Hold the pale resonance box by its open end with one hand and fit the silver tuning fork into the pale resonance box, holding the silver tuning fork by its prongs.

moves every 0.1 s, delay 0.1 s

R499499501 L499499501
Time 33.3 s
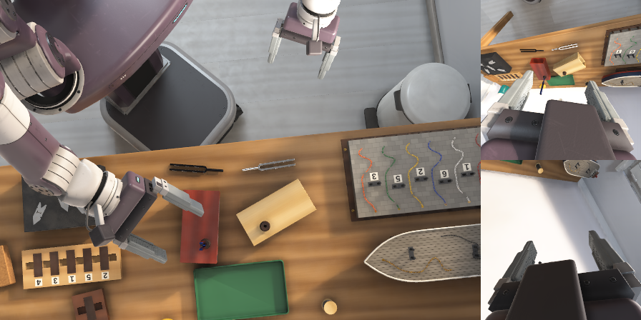C583 R476714246576550458561469573094e418626302 L529750329486590459595500470094e503641372

R500501501501501500500 L501500500501501498500
R502503503503502500496 L503502498502502495500
R504507505506505500500 L506504495504504489500
R507512507509508499496 L510507493506507481500
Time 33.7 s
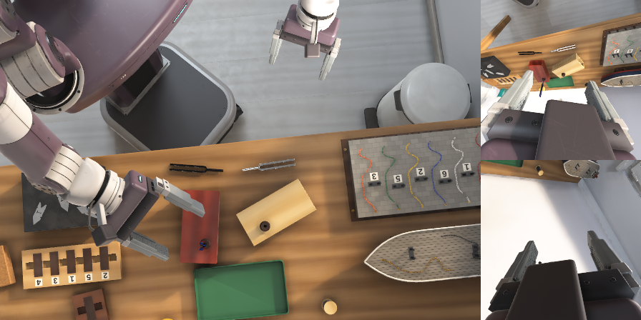C583 R477715246575551458562466570090e419626302 L531751328490592461594496467094e503641371

R509515509512510499500e507504500 L513508491507509476500
R510518510513511500496 L516508489508511472500
R511518511514512500500 L517508487507512471500
R511519512514513499495 L517507486505512470500
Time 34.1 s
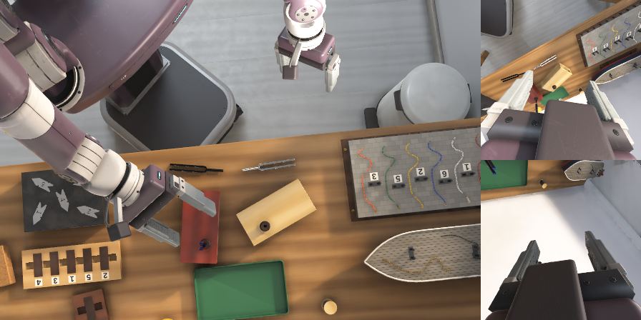C583 R481722250569558456572455553082e422627302 L537755324520593470582468453094e498642367

R511520512513513499500 L516506487504511470500
R511520512512514500496 L515504488503512470500
R512520513513513500500 L513503489502513470500e495522486
R512519513514512500496 L512502489501514470500
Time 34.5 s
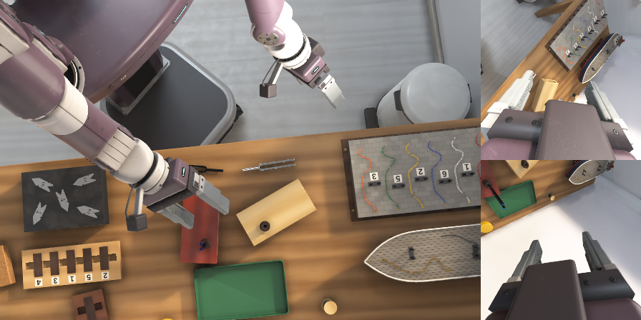C583 R487732255560566455580446527073e430630300 L544757317553579469552441438094e494650362

R512519513515511501500 L510501488501515471500
R512520513516510501496 L509500488499516471500
R511520513516509501500 L508500488498517472500
R511519514516509502496 L507500488498517473500
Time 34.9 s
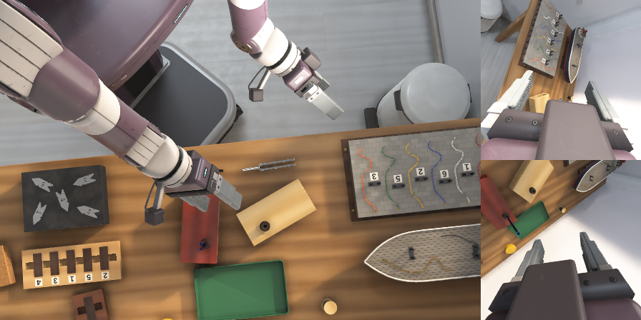C583 R492741260553576462582443500065e438633298 L549758312573552455508428431094e494661355

R511519514516510503500 L505500488498519474500
R511519514515510503496 L504501489500521476500e527534495
R512519514514511504500 L503503489503523478500
R512520514514512505495 L502504488506525480500
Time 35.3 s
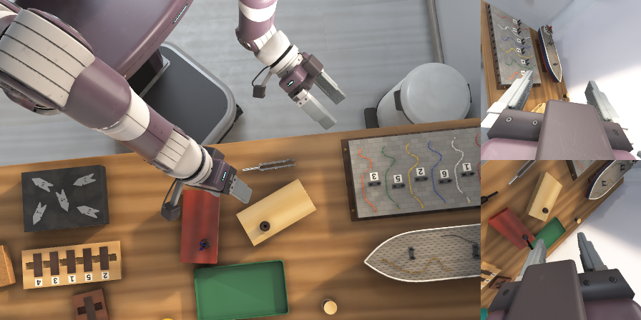C583 R497749265544586474583450475057e446636296 L551759306570525433462434436094e502675353

R511520514513512506500 L501504489507526481500
R510519514512512506500 L500504490508526482500
R508513511508509504500 L500503494507520487500
R503505506504504502500
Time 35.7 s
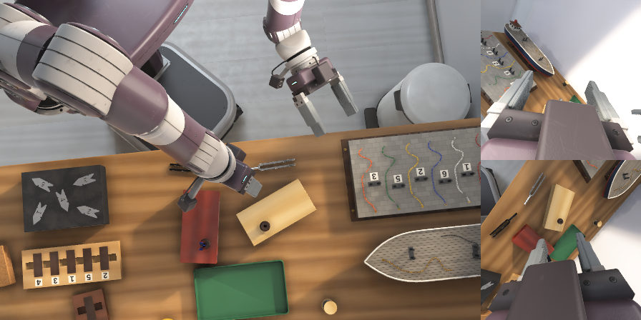C583 R503758270533593483579464451052e455642295 L552761301548517414425456450094e513683358

R500500503501501500497 L499499500501503498500
R502505505503504502500 L498501496503508495500
R507514510506510505500 L499503492507519489500
R512519512507514508500 L501506490509525485500
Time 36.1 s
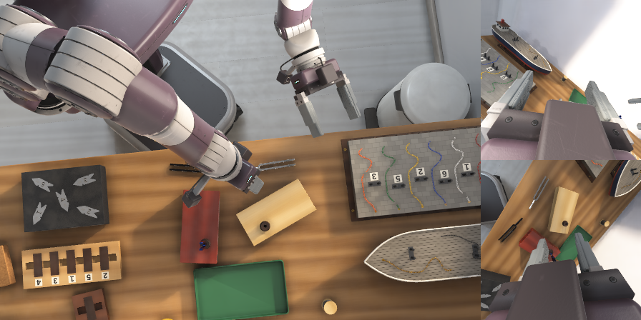C583 R504762273527595487576471442049e460645294 L552761299534518408413468462094e518685361

R513520513506516509500 L502507491510527485500
R511519513506516509500 L501507492510527485500
R509518513506516508497 L499507493511527485500
R509518512504516508497 L498507493512527486500
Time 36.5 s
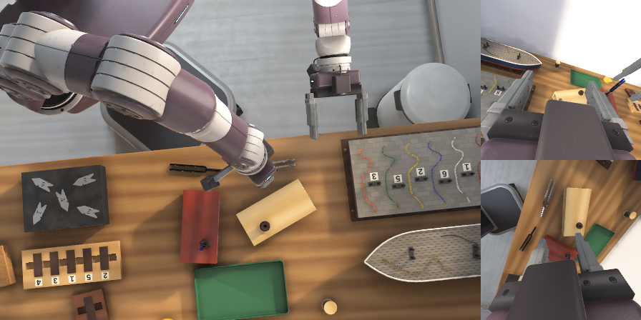C583 R510770278513599491565485425049e467652295 L553765295505526404401490493094e524686364

R509518512503516509500 L499507494513527487500
R510518511502516509500 L501508495513526487500
R510518511501516509500 L502509495514526488500
R509517511501516508500 L501509495515526488500
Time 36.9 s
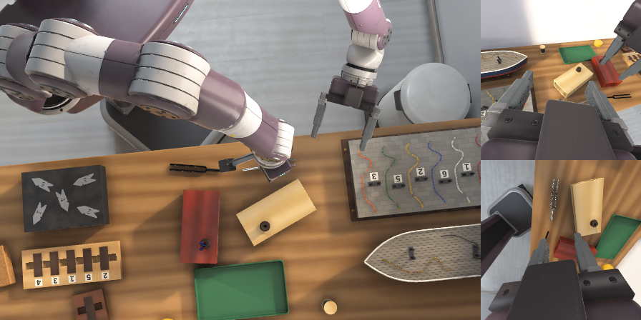C583 R515778283497600494546496411046e477662297 L553769293475546415405507532094e530687361

R509517511500516508500 L501509496516526488500
R508516510499515508500 L501509496517525489500
R507514509499514507500 L502509497517525489500
R505510506499511505500 L503508498517523489500
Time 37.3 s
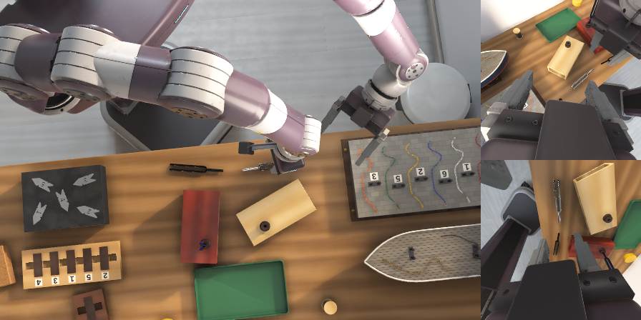C583 R519786287483598496524500403046e484674300 L555773291457569442426510567094e533689353

R503506504499507503500 L504507498517521490500
R500503502499504502500 L502505499513516492500
L500503500509510495500
L499501500505505497500
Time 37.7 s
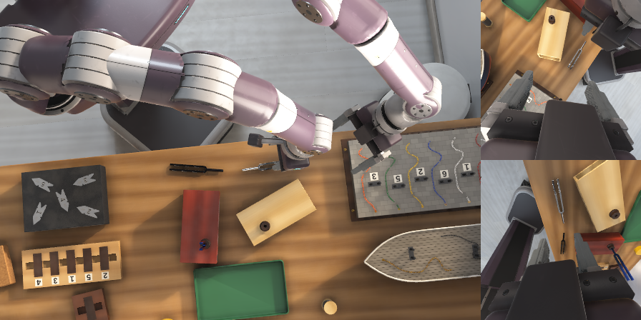C583 R521788289477597497514500401046e487681301 L557776290455584471448501586094e533696344

hold
hold
hold
hold
L498498501
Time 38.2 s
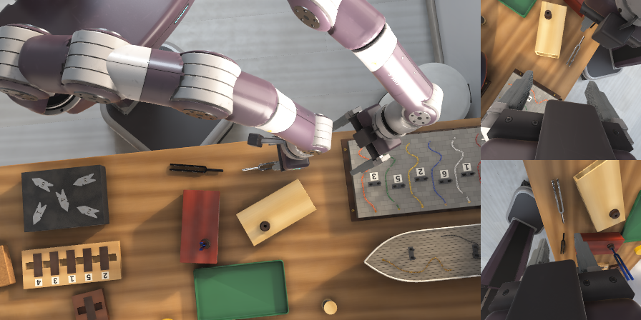C583 R520788289477597497514500401046e487681301 L557776290456586475451500587094e533697342

R498498500 L496498500
L496498500
hold
hold
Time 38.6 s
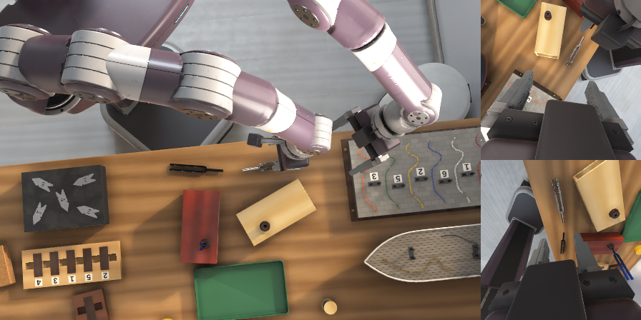C583 R520788289477597497514500401046e487681301 L557776290456586475451500587094e533696342

hold
R499502500 L499501501
R498508500e500510499 L499507501e501511500
R498515500e500517499 L498515500e501519500
R499521500e501523499 L498521500e501525500
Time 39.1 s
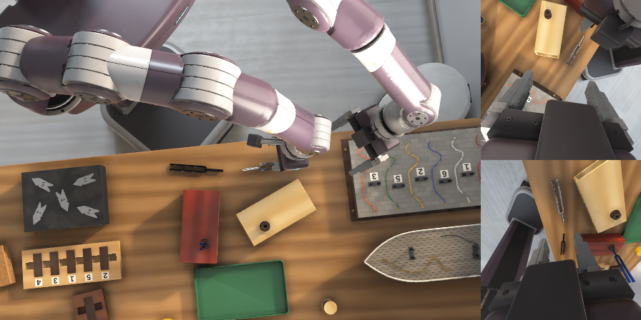C583 R520791289477597497514500401046e487683301 L557779290456586475451500587094e533698342

R499523500e501524499 L499522500e501526500
R499522500e501524499 L499522501e501525500
R499520501e500522499 L498520501e501523500
R499518501e500521499 L498519500e501522500
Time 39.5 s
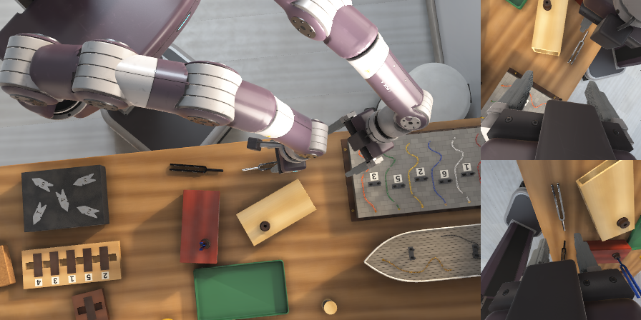C583 R520802289477597497514500401046e487695301 L557790290455586475451500587094e533710342

R498518500e500521499 L498518500e501522500
R498519500e500521499 L498519500e501522500
R499520500e500522499 L498519500e501523500
R499519500e500522499 L499518500e501523500
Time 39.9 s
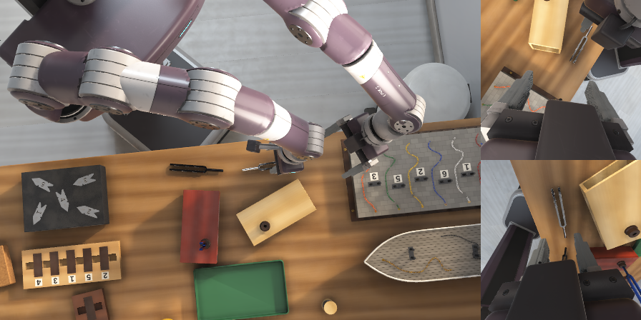C583 R520810289477597497514500401046e487701301 L557798290455586475451500587094e533717342

R499519500e500521499 L499518501e501522500
R499515500e500518499 L498515501e501519500
R499509500e499512499 L498509500e500514501
Re499507499 Le501508500
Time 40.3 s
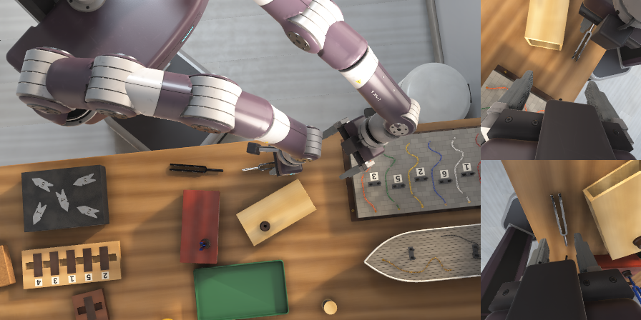C583 R520817289477597497514500401046e487709301 L557805290455586475451500587094e533725342

hold
hold
hold
hold
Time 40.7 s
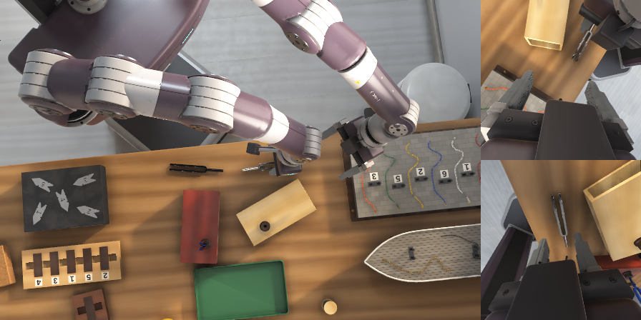C583 R520817289477597497514500401046e487711301 L557805290455586475451500587094e533726342

R498504500
R498511499501500500494
R498519498
R498524497500499500496
R498523497500499499500
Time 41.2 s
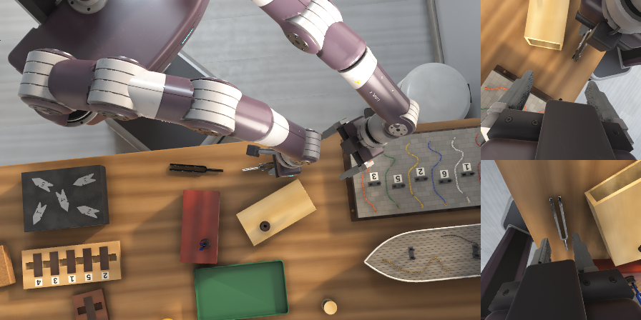C583 R520824288477597497514501401036e488717300 L557805290456586475451500587094e533726342

R499519498500500499496
R499513500
R499509500
hold
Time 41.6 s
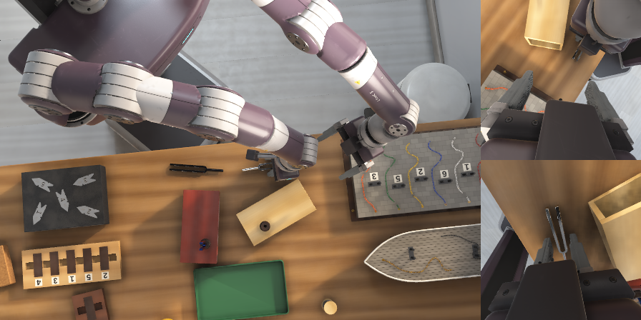C583 R520831287477597497514501401032e489722299 L557805290456586475451500587094e533726342

hold
hold
R499501500501500500476
R499502500
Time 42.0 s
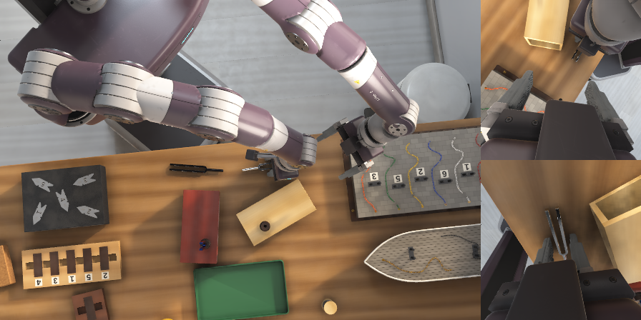C583 R520832287478597497514500401032e489723299 L556805290456586475451500587094e533726342

hold
L499499501
R498502502500500500491
R498502502500499500491
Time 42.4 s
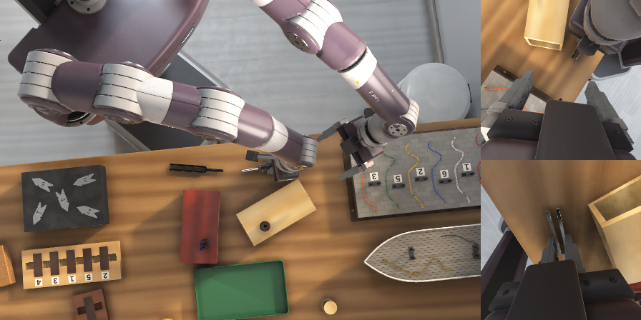C583 R520832287478598497514501401017e489723299 L556805290456586475451500587094e533726342

hold
hold
R498499501
R498493501
R498485499500501499500
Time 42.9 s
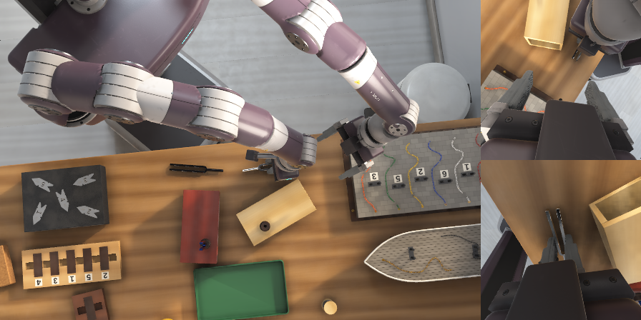C583 R520832287478598497515500401017e489723299 L557805290456586475451500587094e533726342

R499478497500503497500
R500476494500504493500
R501477489499506489500
R501479486499508486500
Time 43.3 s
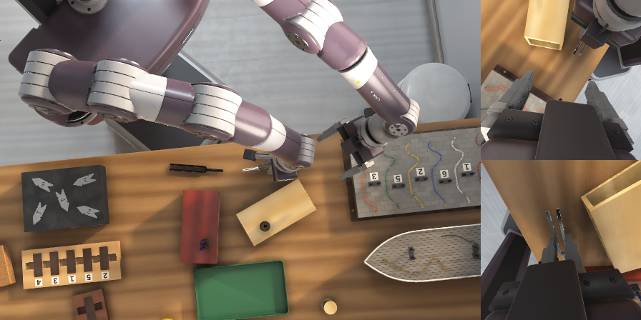C583 R520824286484599498512500401017e487713298 L557805290455586475451500587094e533726342

R501479486499509484500
R500480486499509484500
R499480487499508485500
R498480487498508485500
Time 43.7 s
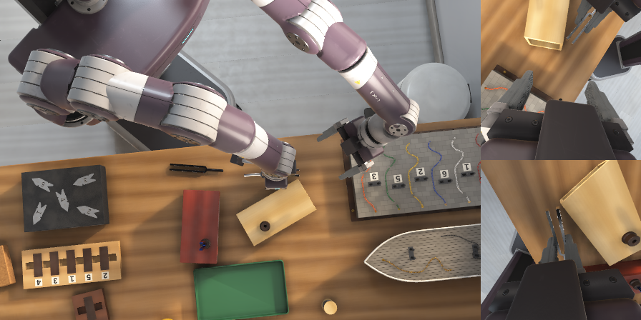C583 R521815280506600496498496400017e480700295 L557805290455586475451500587094e533726342

R498480488496508484500
R498480489496508485500
R497481489496507486500
R496483489496507486500
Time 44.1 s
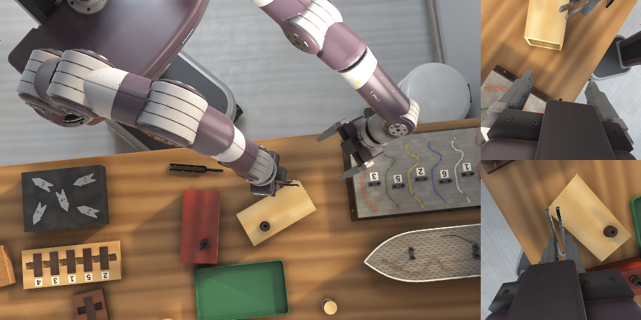C583 R521807274528595490485494401017e473691293 L557805290455586475451500587094e533726342

R496483489496508485500
R495483489495508485500
R495485489493509487500
R496487490492511488500
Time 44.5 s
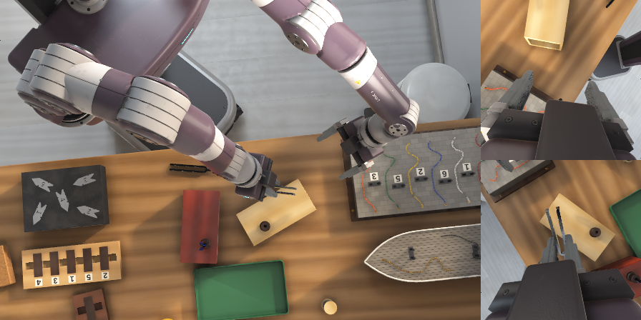C583 R519800269546586479472492404017e467686293 L557805290455586475451500587094e533726342

R497490490491512489500
R497493489490512489500
R496495489491512489500
R496496489491512489500 L498499499
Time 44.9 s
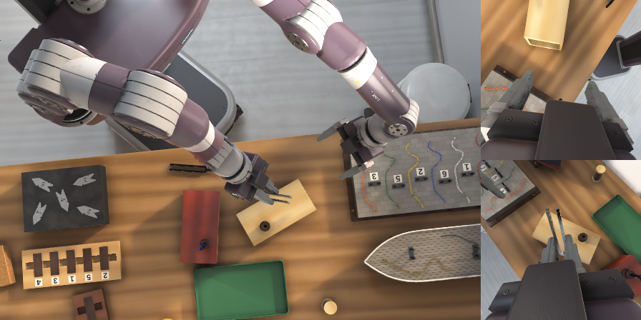C583 R518795264555573460455486412017e467687296 L557805290455586475451500587094e533726342

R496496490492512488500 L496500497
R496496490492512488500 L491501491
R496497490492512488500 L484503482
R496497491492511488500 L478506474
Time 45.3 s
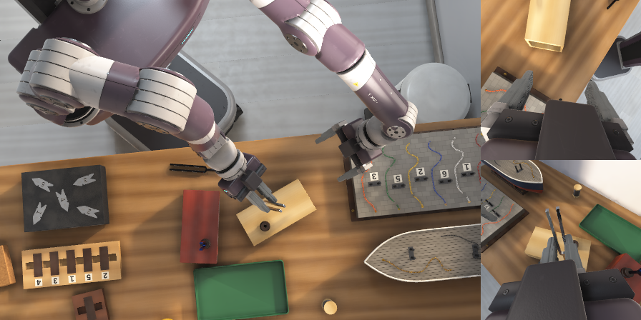C583 R516794259557558442437485424017e470692298 L555806288455586475451500587094e532727341

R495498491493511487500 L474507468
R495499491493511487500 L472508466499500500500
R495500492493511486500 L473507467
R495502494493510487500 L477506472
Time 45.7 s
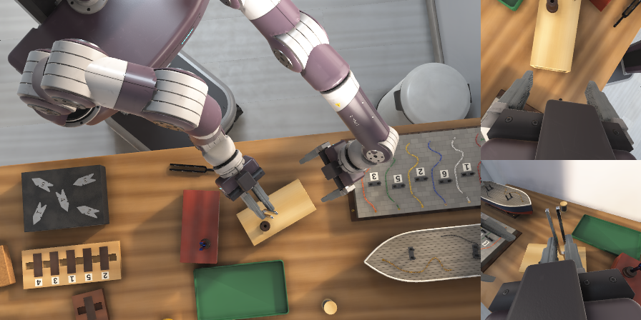C583 R515793255555540427423490437017e474701301 L545809275455586475451500587094e526731334

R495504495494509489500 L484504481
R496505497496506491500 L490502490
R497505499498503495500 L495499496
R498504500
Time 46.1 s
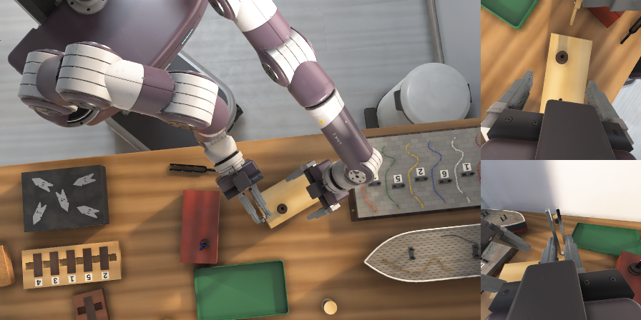C583 R513794252551524417415499448017e478712303 L538811265455586475451500587094e522736329

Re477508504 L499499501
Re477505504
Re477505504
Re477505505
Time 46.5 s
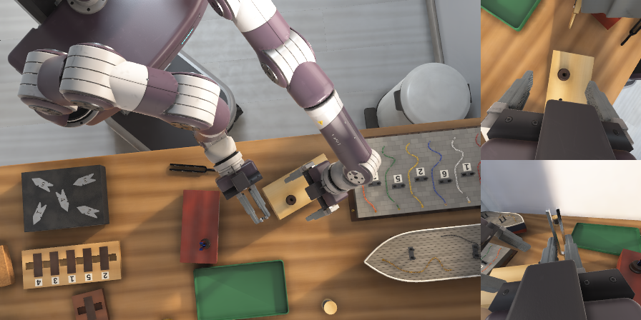C583 R513796252550523417414500448017e478714303 L537811265455586474451500587094e522736329

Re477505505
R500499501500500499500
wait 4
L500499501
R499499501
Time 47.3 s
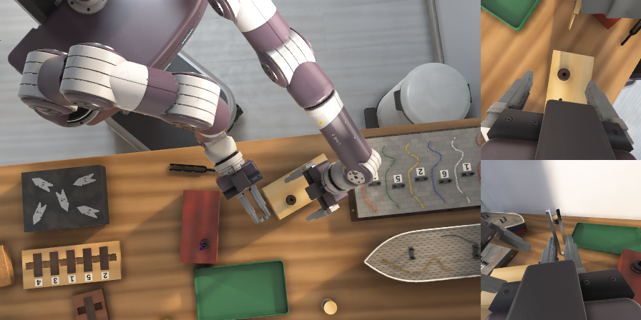C583 R513796252550523417414501448017e478714303 L537811265455586474451500587094e522736329

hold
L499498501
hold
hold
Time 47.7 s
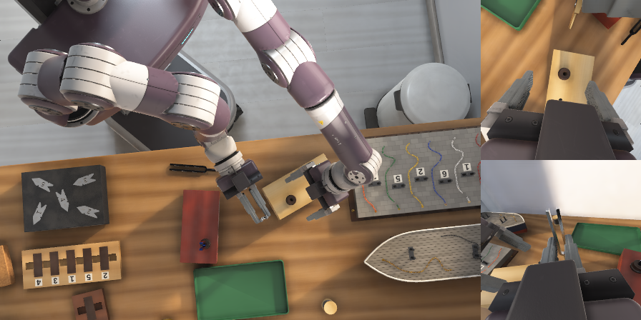C583 R513796252550523417414501448017e478714303 L538811265455586474451500587094e522736329

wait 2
R502499503 L503499505
R506499506 L508499511
R513498511 L517500519
R518498515 L524500525500499500500
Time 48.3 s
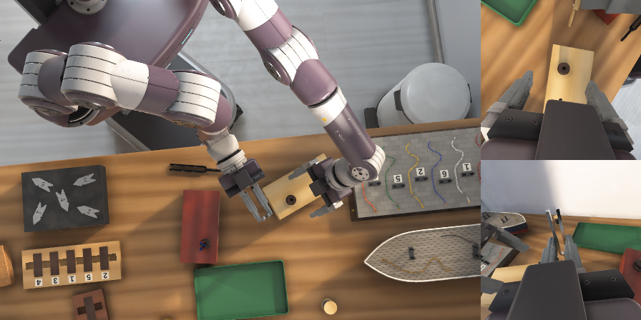C583 R515796254550523417414501449017e479714304 L540811268455586474451501587094e523736330

R521498517 L527500528
R523497518 L525500528
R522498517500500500500 L519500521501499499500
R519498516 L511500513
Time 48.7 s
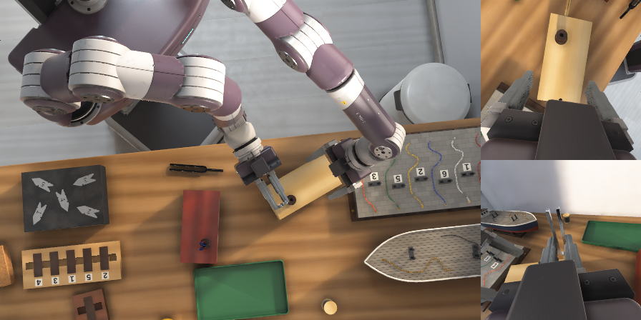C583 R526795262550523416414500449017e482715312 L553812280456586474449501586094e530735337

R514498512 L504499506
R508499507
hold
hold
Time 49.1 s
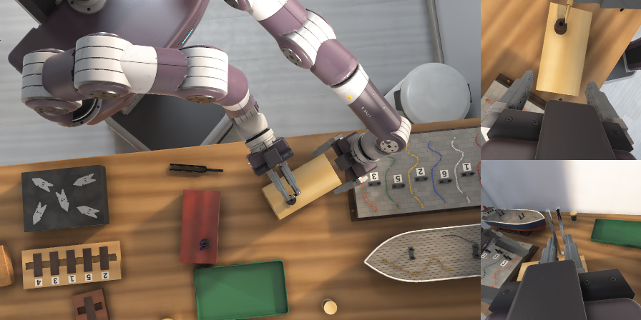C583 R531795265550523416414501449017e483716315 L554812282456586474449500586094e531736338

hold
L499499501
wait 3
R499499498 L498501500
R500499497 L498503500
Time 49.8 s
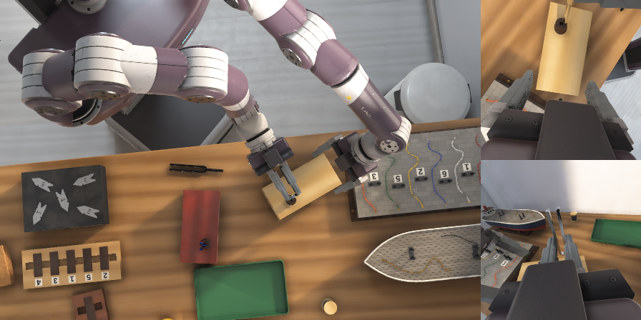C583 R530795265550523417414501449017e483716315 L555812282456586474449500586094e531736338

R501500497 L498505500
R501500497 L498506500500500499500
L498508501
L498509501
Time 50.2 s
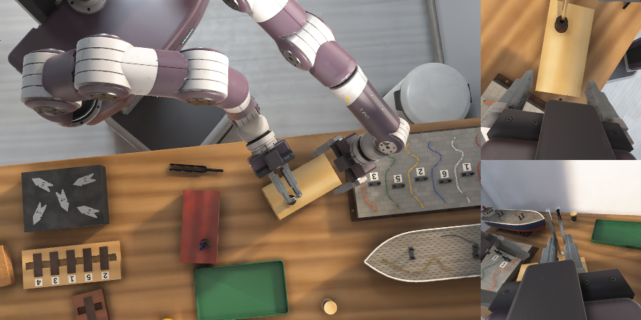C583 R531795264550523416414501449017e483716314 L554815281457586474449500586094e531738338

L498510501
L498510501
L499509501
L499508500500500500497
